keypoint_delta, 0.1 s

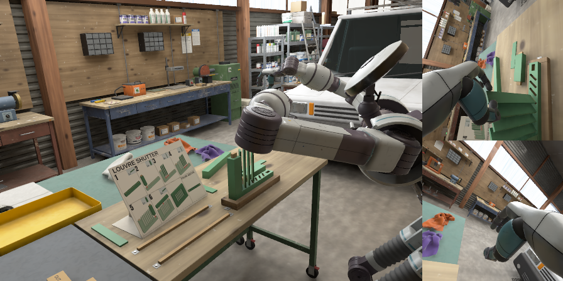R 316 283 1982, -26 87 42, -47 -49 73, 57, tips 22 19 153, 29 96 155, 6 97 155. L 168 449 1392, -51 86 -4, 7 -1 -100, 18, tips 24 -31 134, 26 -83 136, 9 -56 78. Base. Camera 708, -2 30 95, 100 6 0

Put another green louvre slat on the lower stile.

R500500500t500500500i500500500m500499500 L497504498499499514501499484t500493497i501508497m500500500 B500500500
